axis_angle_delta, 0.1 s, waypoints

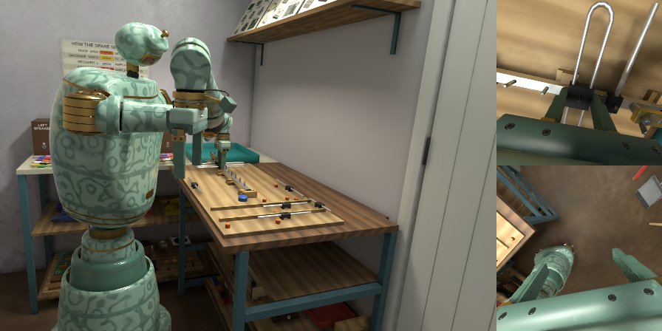R 412 -390 271, 0 0 -100, 0 -100 0, 110. L 298 524 62, 0 0 -100, -49 87 0, 39. Base. Camera 614 -1061 440, -11 97 -23, 99 13 6

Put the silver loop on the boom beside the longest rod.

right position: 0.1 0.0 -0.1; rotation: 0.73 0.62 -0.29 0.1
left position: 0.0 0.0 0.0; rotation: 0.54 -0.84 0.06 0.7; gripper: 4.9
base: 0.0 0.0 0.0
